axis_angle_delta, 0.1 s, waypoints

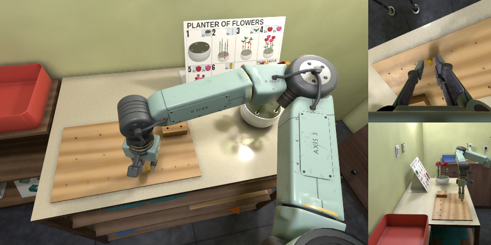R 463 312 57, 0 0 -100, 3 100 0, 26. Base. Camera 229 197 629, 59 3 -81, 13 -99 6

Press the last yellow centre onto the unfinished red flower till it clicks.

position: 0.0 0.0 -0.8; rotation: -0.88 0.13 0.46 0.2
base: 0.0 0.0 0.0
